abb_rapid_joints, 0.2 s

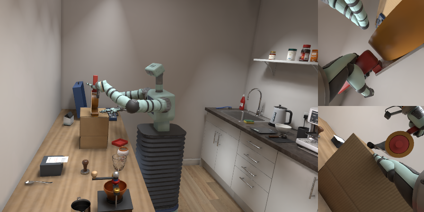R joints 75 39 -74 134 50 -114 127, 432 -1 202, 43 13 -90, 86 24 45, 26, tips 46 87 62, 22 122 79, 3 130 83. L joints 86 51 -52 90 130 -32 -108, 592 -9 453, 83 -55 -11, 56 83 3, 6, tips -12 -8 100, 16 -27 68, 5 -26 66. Torso joints 268. Base. Camera 634 1809 733, -31 -92 -21, -95 30 9
T_ROB_R: MoveAbsJ [75.4,39.2,-73.8,133.6,50.4,-114.2,127.3], vmax, fine, tool0;
T_ROB_R: g_MoveTo 26.4;
T_ROB_R: Set_thumb [46.2,87.2,62.5];
T_ROB_R: Set_index [22.4,121.8,79.3];
T_ROB_R: Set_middle [3.5,130.5,83.5];
T_ROB_L: MoveAbsJ [85.9,51.2,-51.8,90.0,130.3,-32.5,-108.3], vmax, fine, tool0;
T_ROB_L: g_MoveTo 5.7;
T_ROB_L: Set_thumb [-11.6,-8.3,99.8];
T_ROB_L: Set_index [15.7,-27.2,67.5];
T_ROB_L: Set_middle [4.7,-26.2,65.7];
Set_torso [268.4];
Set_base [0.0,0.0,0.0];

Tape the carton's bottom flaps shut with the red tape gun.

T_ROB_R: MoveAbsJ [75.4,39.3,-74.0,133.0,51.4,-113.4,126.6], vmax, fine, tool0;
T_ROB_R: g_MoveTo 11.7;
T_ROB_R: Set_thumb [45.7,86.4,63.4];
T_ROB_R: Set_index [23.4,116.8,85.3];
T_ROB_R: Set_middle [2.8,122.9,92.2];
T_ROB_L: MoveAbsJ [79.4,48.8,-45.6,91.1,131.1,-28.0,-113.3], vmax, fine, tool0;
T_ROB_L: g_MoveTo 6.8;
T_ROB_L: Set_thumb [-10.8,-8.4,100.0];
T_ROB_L: Set_index [16.2,-27.8,62.9];
T_ROB_L: Set_middle [4.4,-27.4,59.4];
